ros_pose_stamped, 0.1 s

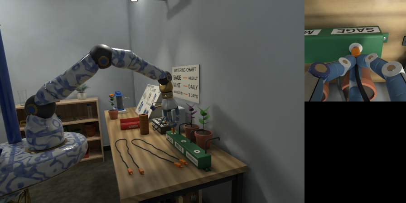R 624 -195 101, 11 -7 -99, 77 63 4, 2, tips 0 -7 148, 9 5 148, -8 5 148. Base. Camera 37 -853 384, 57 81 -17, 81 -58 -5
pose: {position: {x: 0.6237, y: -0.1946, z: 0.1006}, orientation: {x: 0.429, y: 0.901, z: -0.006, w: 0.066}}
gripper: {position: 0.0021}
thumb: {thumb_x: 0.0000, thumb_y: -0.0074, thumb_z: 0.1477}
index: {index_x: 0.0087, index_y: 0.0050, index_z: 0.1475}
middle: {middle_x: -0.0084, middle_y: 0.0050, middle_z: 0.1479}
base: {forward: 0.0000, left: 0.0000, turn_left: 0.000}

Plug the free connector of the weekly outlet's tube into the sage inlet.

pose: {position: {x: 0.6241, y: -0.1956, z: 0.0974}, orientation: {x: 0.429, y: 0.901, z: -0.007, w: 0.065}}
gripper: {position: 0.0000}
thumb: {thumb_x: 0.0000, thumb_y: 0.0003, thumb_z: 0.1438}
index: {index_x: -0.0012, index_y: -0.0009, index_z: 0.1428}
middle: {middle_x: 0.0025, middle_y: -0.0010, middle_z: 0.1420}
base: {forward: -0.0001, left: 0.0000, turn_left: 0.000}
